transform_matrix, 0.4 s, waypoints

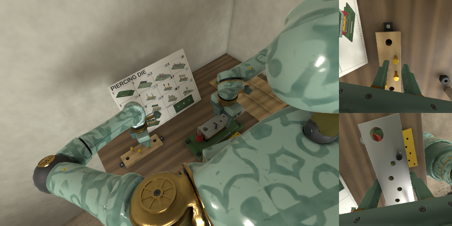R 338 -64 159, 0 0 -100, -97 -26 0, 58. L 414 261 80, 0 0 -100, -100 0 0, 28. Base. Camera -12 215 779, 60 -12 -79, -33 -94 -12
right matrix: 0.261 -0.965 0.001 0.338 -0.965 -0.261 0.001 -0.064 -0.001 -0.002 -1.000 0.159; gripper: 0.058
left matrix: 0.001 -1.000 0.001 0.414 -1.000 -0.001 -0.001 0.261 0.001 -0.001 -1.000 0.080; gripper: 0.028
base: 0.000 0.000 0.000

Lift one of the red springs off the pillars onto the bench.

right matrix: 0.261 -0.965 0.004 0.370 -0.965 -0.262 -0.004 -0.055 0.005 -0.002 -1.000 0.141; gripper: 0.048
left matrix: 0.004 -1.000 0.000 0.414 -1.000 -0.004 -0.003 0.261 0.003 0.000 -1.000 0.080
